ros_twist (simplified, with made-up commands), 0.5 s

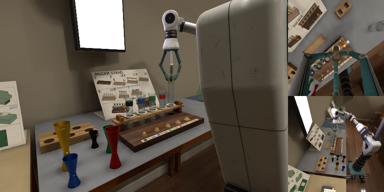R 482 -361 221, 0 0 -100, -98 -18 0, 26, tips 0 -18 199, 17 10 199, -17 10 199. Base. Camera -12 303 308, 71 -67 -21, -69 -72 -3

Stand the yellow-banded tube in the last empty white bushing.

twist: {linear: {x: -0.009, y: 0.007, z: -0.012}, angular: {x: 0.03, y: 0.03, z: 0.00}}
gripper: {position: 0.011}
thumb: {thumb_x: 0.000, thumb_y: 0.000, thumb_z: 0.000}
index: {index_x: 0.000, index_y: 0.000, index_z: 0.000}
middle: {middle_x: 0.000, middle_y: 0.000, middle_z: 0.000}
cmd_vel: {linear: {x: 0.000, y: 0.000}, angular: {z: 0.000}}
